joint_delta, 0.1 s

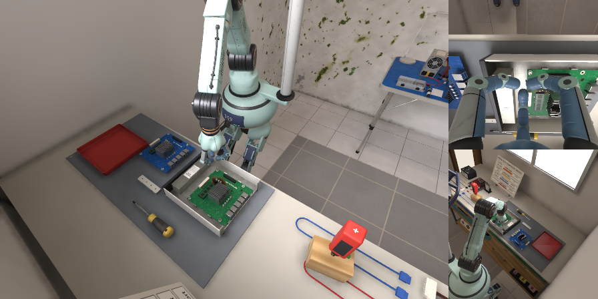R joints -23 24 105 -5 45 -33, 419 185 75, -3 -2 -100, 50 87 -3, 12, tips 0 -14 132, 12 7 132, -12 7 132. Torso joints 261. Base. Camera 823 570 703, -54 -44 -72, -61 79 -3

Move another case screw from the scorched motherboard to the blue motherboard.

R490531491505478515499t500501500i500500500m500500500 B500500500
